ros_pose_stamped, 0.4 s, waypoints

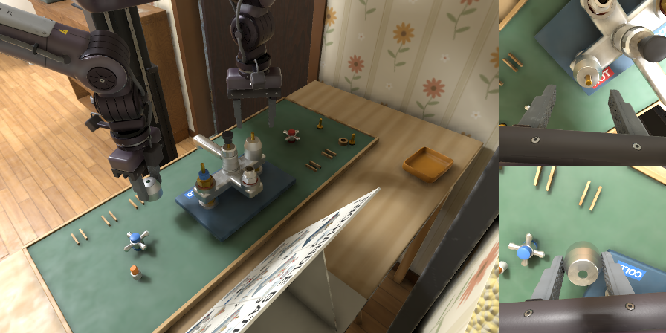R 411 -177 103, 0 0 -100, -57 82 0, 44. L 445 88 170, 0 0 -100, -62 -78 0, 62. Base. Camera 934 -298 580, -60 45 -66, 62 78 -4
right_pose: {position: {x: 0.4107, y: -0.1767, z: 0.1026}, orientation: {x: 0.298, y: -0.955, z: 0.000, w: 0.001}}
right_gripper: {position: 0.0435}
left_pose: {position: {x: 0.4454, y: 0.0876, z: 0.1696}, orientation: {x: -0.944, y: 0.329, z: 0.002, w: 0.001}}
left_gripper: {position: 0.0621}
base: {forward: 0.0000, left: 0.0000, turn_left: 0.000}

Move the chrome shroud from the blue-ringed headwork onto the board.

right_pose: {position: {x: 0.4060, y: -0.1857, z: 0.0590}, orientation: {x: 0.174, y: -0.985, z: 0.001, w: -0.001}}
right_gripper: {position: 0.0337}
left_pose: {position: {x: 0.4485, y: 0.0755, z: 0.1466}, orientation: {x: -0.944, y: 0.329, z: 0.001, w: -0.001}}
base: {forward: 0.0000, left: 0.0001, turn_left: 0.000}
